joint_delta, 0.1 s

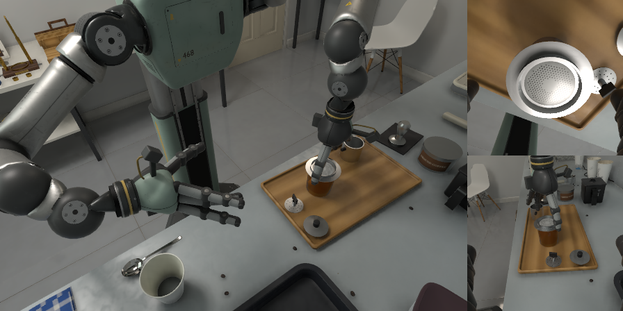R joints 12 63 4 110 -64 44 139, 480 -231 264, 16 97 -19, 99 -16 0, 126, tips 0 -76 145, 23 103 129, 0 74 147, -23 103 129. L joints 112 19 -116 99 -68 18 -85, 529 79 114, 0 0 -100, 29 -96 0, 124, tips 0 72 145, 23 -102 129, 0 -69 147, -23 -102 130. Torso joints 793. Base. Camera 793 -413 661, -57 42 -71, 63 77 -5

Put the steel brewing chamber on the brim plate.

R500500500501500499501500t500500500i500500500m500500500r500500500 L515537511523478505558482t500489500i500500500m500510500r500499500 B500500500
